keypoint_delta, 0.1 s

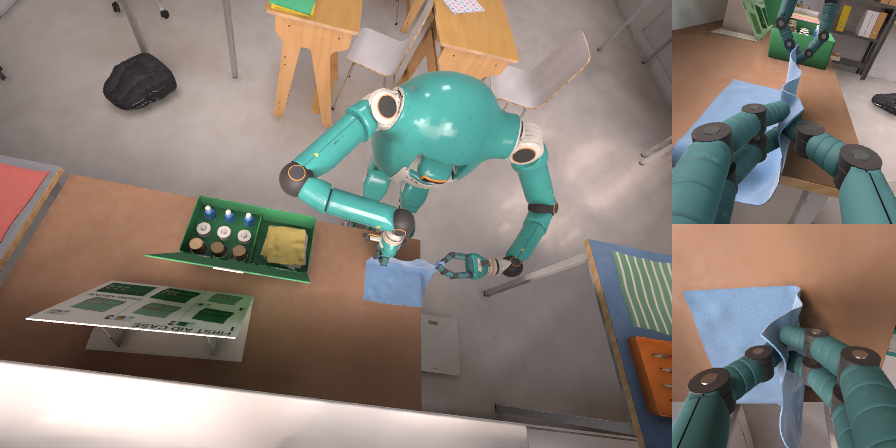R 328 929 346, 9 99 -6, 12 5 99, 0, tips 0 -6 147, 12 5 147, -12 5 148. L 540 929 328, -98 20 1, -1 -13 99, 0, tips 0 7 146, 12 -4 147, -12 -4 148. Base. Camera 1028, 17 89 43, 98 -18 0

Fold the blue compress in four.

R497508477500502504501501513t500511495i500493497m500490495 L498509481500500500500500500t500490495i500507497m500508496 B500500500
